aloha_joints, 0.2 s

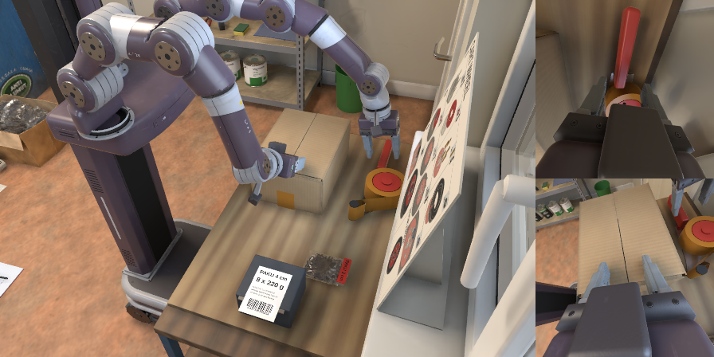R joints 4 40 35 88 -102 -57 20, 449 -36 163, 5 82 -58, 100 -6 0, 60. L joints -5 72 7 49 -2 39 96, 658 140 96, 23 0 -97, 97 -2 23, 62. Torso joints 749. Base. Camera 743 -815 896, -30 66 -69, 93 36 -6
[-0.090, 1.256, 0.131, 0.853, -0.035, 0.672, 1.670, 0.66, 0.077, 0.697, 0.608, 1.543, -1.783, -0.989, 0.351, 0.64, 0.749, 0.000, 0.000, 0.000]

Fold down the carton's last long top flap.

[-0.092, 1.263, 0.136, 0.850, -0.043, 0.652, 1.685, 0.66, 0.073, 0.702, 0.610, 1.542, -1.782, -0.981, 0.351, 0.64, 0.748, 0.000, 0.000, 0.000]
